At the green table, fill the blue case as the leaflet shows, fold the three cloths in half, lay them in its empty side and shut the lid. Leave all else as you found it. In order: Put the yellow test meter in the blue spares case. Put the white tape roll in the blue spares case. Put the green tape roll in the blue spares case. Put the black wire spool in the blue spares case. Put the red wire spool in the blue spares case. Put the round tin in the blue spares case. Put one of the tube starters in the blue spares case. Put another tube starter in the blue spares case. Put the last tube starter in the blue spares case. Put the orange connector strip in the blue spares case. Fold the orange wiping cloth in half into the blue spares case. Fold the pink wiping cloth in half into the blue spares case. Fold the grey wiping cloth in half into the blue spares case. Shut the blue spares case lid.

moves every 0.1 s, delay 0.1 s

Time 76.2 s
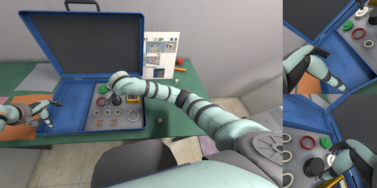C558 R467612318500600501433500574068t512498605i518580606m503579605e553594302 L411602285502599490518490402081t513510603i518411604m503411605e368548207 E488549

B502467547
B503460556
B503459557
B503463551
B502472539
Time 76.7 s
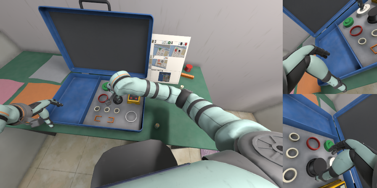C558 R466612318499600501433499574068t512498605i518580606m503579605e552594303 L411602285502600490518490402081t513510603i518411604m503411605e367549207 E488549

B501486521
hold
hold
hold
hold
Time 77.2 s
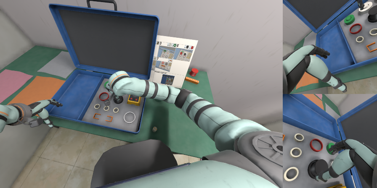C558 R466612318500600501433500574068t512498605i518580606m503579605e553594301 L411603285502599490518490402081t513510603i518411604m503411605e367549208 E488549

hold
R510498500
R516498500500501500500
R528498501500502500500
R540498502500502500500
